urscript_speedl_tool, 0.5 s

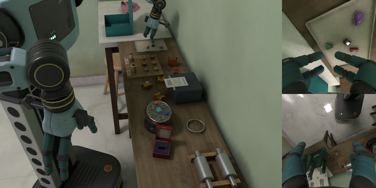R -159 453 359, 0 100 0, 32 0 95, 112, tips 19 -66 131, 19 66 131, -19 66 131, -19 -66 131. L 36 689 1324, -23 97 6, -26 0 -97, 22, tips 19 19 109, 19 -19 109, -19 -19 109, -19 19 109. Base. Camera 717, -1 64 77, 100 1 0

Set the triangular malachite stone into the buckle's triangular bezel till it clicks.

speedl(in_tool([0.000, 0.000, 0.000, 0.00, 0.00, 0.00]), a=5) # right
rq_move(0) # right
set_thumb([0.000, 0.000, 0.000]) # right
set_index([0.000, 0.000, 0.000]) # right
set_middle([0.000, 0.000, 0.000]) # right
set_ring([0.000, 0.000, 0.000]) # right
speedl(in_tool([0.009, 0.002, 0.030, 0.00, 0.00, 0.00]), a=5) # left
rq_move(206) # left
set_thumb([0.000, 0.000, 0.000]) # left
set_index([0.000, 0.000, 0.000]) # left
set_middle([0.000, 0.000, 0.000]) # left
set_ring([0.000, 0.000, 0.000]) # left
set_base([0.000, 0.000, 0.000])
